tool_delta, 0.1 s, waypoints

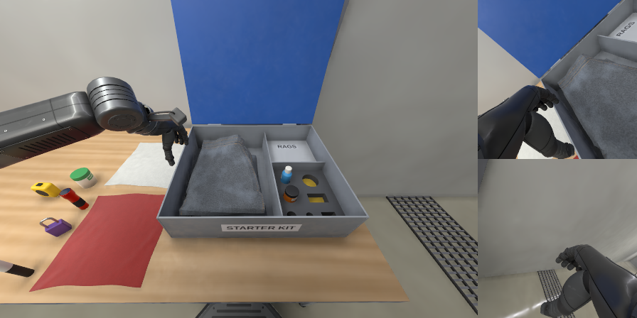R 528 193 272, 20 95 24, 62 -31 73, 78, tips 15 0 124, 21 93 126, 4 93 125, -13 93 122, -27 92 108. L -187 322 374, 1 100 0, -14 0 -99, 80, tips 15 1 124, 21 -94 126, 4 -94 125, -12 -95 122, -28 -95 107. Base. Head 0 38. Camera 524, 0 69 72, 100 0 0

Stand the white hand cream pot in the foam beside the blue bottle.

R500500500499500500500t500500500i500500500m500500500r500500500l499503499 L431510499500499494501t500500500i500500500m500500500r500500500l500500500 B500500500 E500500
